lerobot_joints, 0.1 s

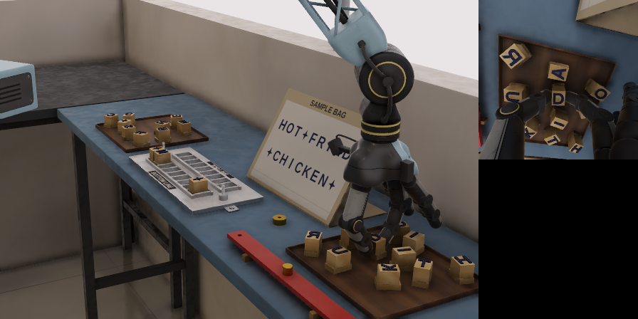R joints 77 55 10 88 -11 37 -40, 320 -706 37, 4 -1 -100, 92 -39 4, 18, tips 0 -22 175, 30 118 162, 0 20 177, -30 117 163. Torso joints 556. Camera -701 -1039 535, 82 47 -33, 50 -87 0
{"j1.pos": 77.2, "j2.pos": 54.8, "j3.pos": 10.1, "j4.pos": 87.9, "j5.pos": -10.6, "j6.pos": 37.0, "j7.pos": -40.3, "grip.pos": 12, "thumb_x.pos": 0.0, "thumb_y.pos": -21.9, "thumb_z.pos": 175.3, "index_x.pos": 30.3, "index_y.pos": 118.3, "index_z.pos": 162.4, "middle_x.pos": 0.0, "middle_y.pos": 19.8, "middle_z.pos": 177.3, "ring_x.pos": -30.3, "ring_y.pos": 116.9, "ring_z.pos": 163.5, "t1.pos": 556.0}

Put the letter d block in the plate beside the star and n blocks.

{"j1.pos": 77.2, "j2.pos": 54.3, "j3.pos": 10.1, "j4.pos": 88.1, "j5.pos": -10.5, "j6.pos": 37.3, "j7.pos": -40.3, "grip.pos": 3, "thumb_x.pos": 0.0, "thumb_y.pos": -10.3, "thumb_z.pos": 170.9, "index_x.pos": 30.3, "index_y.pos": 110.2, "index_z.pos": 168.4, "middle_x.pos": 0.0, "middle_y.pos": 2.3, "middle_z.pos": 170.7, "ring_x.pos": -30.3, "ring_y.pos": 109.0, "ring_z.pos": 168.9, "t1.pos": 556.1}
